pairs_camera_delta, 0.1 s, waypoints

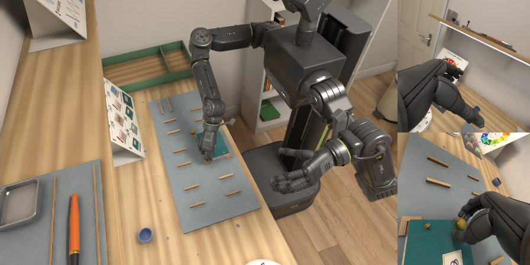R 51 91 1102, 7 62 78, -33 75 -57, 27, tips 13 20 105, 20 59 105, 6 59 106, -8 34 56, -18 33 50. L 186 78 619, -82 6 57, 39 -67 63, 81, tips 13 10 103, 18 -89 104, 3 -90 105, -11 -90 102, -24 -88 86. Base. Camera 946, -7 -64 -76

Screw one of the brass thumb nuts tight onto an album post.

R: position x=-2 y=+0 z=-3 rotation rx=-3.7 ry=-26.4 rz=-32.4 grip=+1 thumb thumb_x=+0 thumb_y=+0 thumb_z=+0 index index_x=+1 index_y=+0 index_z=+0 middle middle_x=+0 middle_y=+1 middle_z=+0 ring ring_x=+0 ring_y=+0 ring_z=+0 little little_x=+0 little_y=+0 little_z=+0 | L: position x=+0 y=+0 z=+0 rotation rx=-0.1 ry=+0.0 rz=+0.0 thumb thumb_x=+0 thumb_y=+0 thumb_z=+0 ring ring_x=+0 ring_y=+0 ring_z=+0 | base forward=+0 left=+0 turn_left=-0.1
